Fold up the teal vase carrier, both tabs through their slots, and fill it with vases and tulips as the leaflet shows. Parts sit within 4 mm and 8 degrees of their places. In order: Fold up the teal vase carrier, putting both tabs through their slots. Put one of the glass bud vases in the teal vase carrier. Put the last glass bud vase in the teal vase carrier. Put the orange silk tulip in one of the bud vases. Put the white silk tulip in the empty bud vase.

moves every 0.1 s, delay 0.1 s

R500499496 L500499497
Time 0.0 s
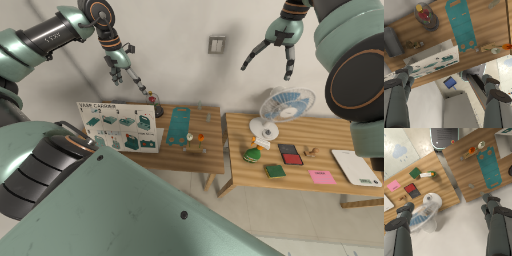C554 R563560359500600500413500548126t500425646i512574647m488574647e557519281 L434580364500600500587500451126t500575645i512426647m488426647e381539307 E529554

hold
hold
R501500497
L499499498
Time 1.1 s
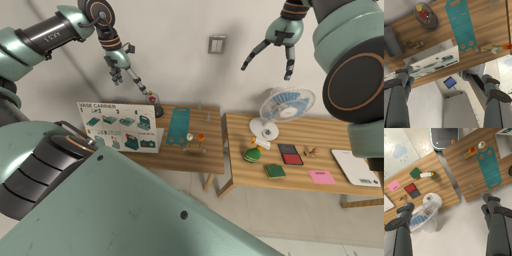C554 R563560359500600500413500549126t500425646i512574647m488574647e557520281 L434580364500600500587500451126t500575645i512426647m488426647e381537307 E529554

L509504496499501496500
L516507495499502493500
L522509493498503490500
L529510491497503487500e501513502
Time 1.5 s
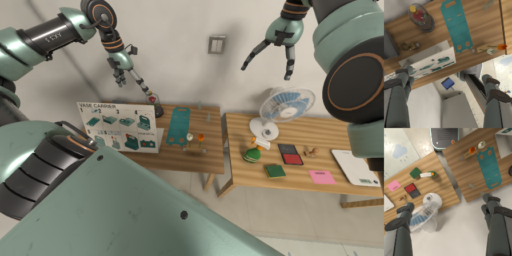C554 R564560359500600500413500549126t500425646i512574647m488574647e557520281 L438582363506600499586494450126t500575645i512426647m488426647e381538307 E529554

L535511489497503485500e501508503
L541511487496503482500e500510502
L545509485495502479500e501513503
L548505483494500477500e502514503
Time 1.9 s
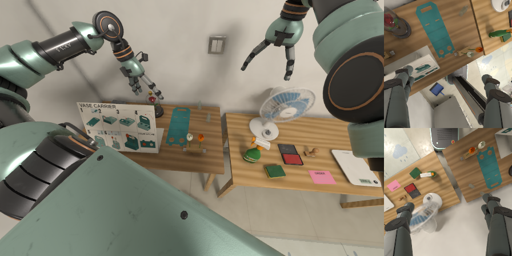C554 R563560359500600500413500549126t500425646i512574647m488574647e557520281 L454588360528596492580472447126t500575645i512426647m488426647e381543308 E529554

L550501482492499475500e500516501
L550497482491497474500e500517501
L550493483490494473500e500519501
L548488485489492472500e500520501
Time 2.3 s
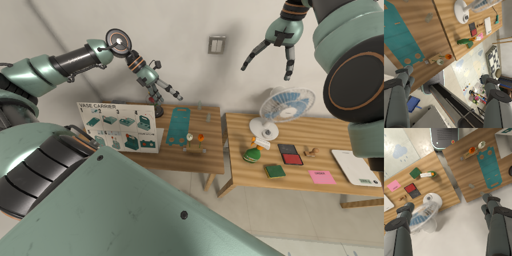C554 R563561359500600500413500549126t500425646i512574647m488574647e557519281 L479588352564575482563436455126t500575645i512426647m488426647e382551309 E529554

L545484488487490471500e501521500
L539481493485487473500e501522498
L532481499483484475500e501522497
L526482504482482476500
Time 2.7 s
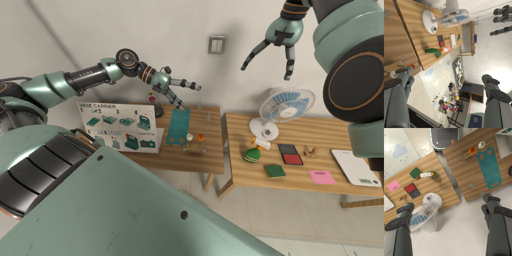C554 R563560359500600500413500548126t500425646i512574647m488574647e557520281 L498580348591539484536409481126t500575645i512426647m488426647e382559308 E529554

L519485510481481478500
L513490515480479481500
L507496518479478484500
L500503519478478487500
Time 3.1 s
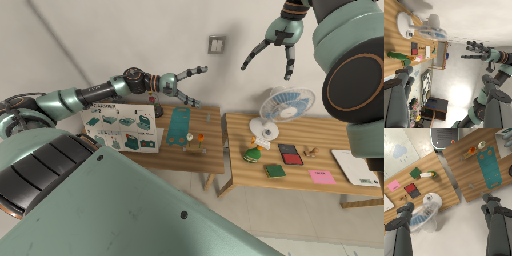C554 R563560359500600500413500549126t500425646i512574647m488574647e557520281 L506575353599510503509401512126t500575645i512426647m488426647e382567306 E529554

L496511520477478489500
L492518519477479493500
L490522517478480495500
L488527512478481497500
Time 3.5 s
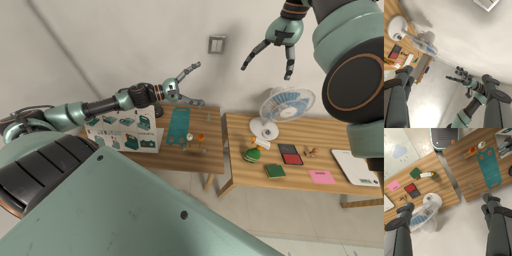C554 R563560359500600500413500549126t500425646i512574647m488574647e557520281 L504581365593501536483413547126t500575645i512426647m488426647e382575301 E529554

L487529508479483499500
L487530504481485500500
L488530501483487501500
L489528498484490502500
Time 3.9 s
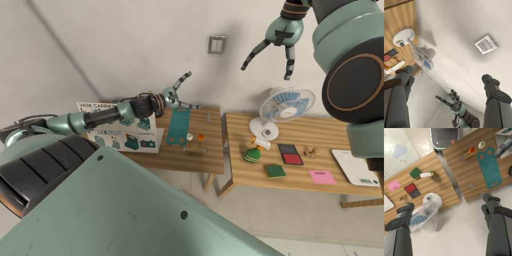C554 R563560359500600500413500549126t500425646i512574647m488574647e557520281 L498594369582514556467431564126t500575645i512426647m488426647e382581296 E529554

L490523496486492502500
L491519495489493502500
L493515495492495502500
L495510496494497501500
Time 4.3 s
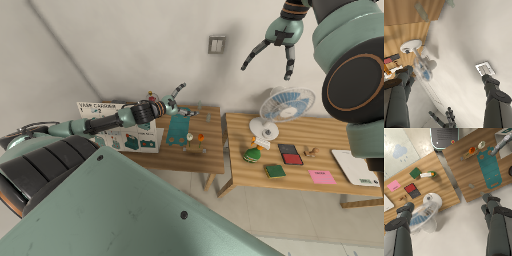C554 R563560359500600500413500549126t500425646i512574647m488574647e557520281 L494605368574527562461443572126t500575645i512426647m488426647e381582294 E529554

L498504497
L499500497499499500500
hold
hold
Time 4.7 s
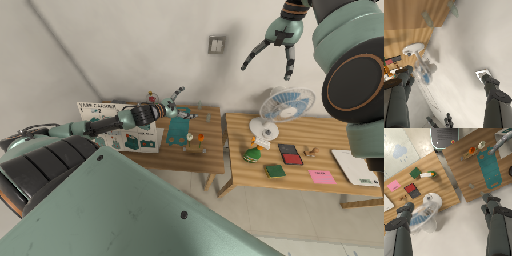C554 R563560359500600500413500549126t500425646i512574647m488574647e557520281 L493607368572530562459446574126t500575645i512426647m488426647e381582294 E529554

hold
hold
R498500503504504506500t500506500i500494500m500494500 L502499500496498502500t500494500i500506500m500506500
R496501510507507512500t500512500i500488500m500488500 L504500501492497503500t500488500i500512500m500512500
R496501513507508514500t500511500i500489500m500489500e514524506 L506501499491497503500t500489500i500512500m500511500
